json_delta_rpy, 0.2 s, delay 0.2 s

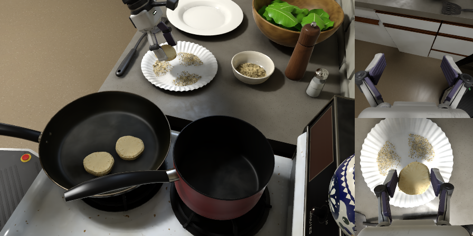R 717 -269 85, 33 -39 -86, -77 -64 -1, 60. L 593 298 220, 69 -38 -62, -54 -84 -8, 96. Camera 382 -922 647, 32 56 -76, 88 -48 2

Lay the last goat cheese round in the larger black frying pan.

{"right": {"position": {"x": -39.8, "y": -25.2, "z": 12.0}, "rotation": {"roll": 0.6, "pitch": 0.3, "yaw": -1.8}, "grip": 0.61}, "left": {"position": {"x": 0.4, "y": -0.2, "z": -0.1}}}
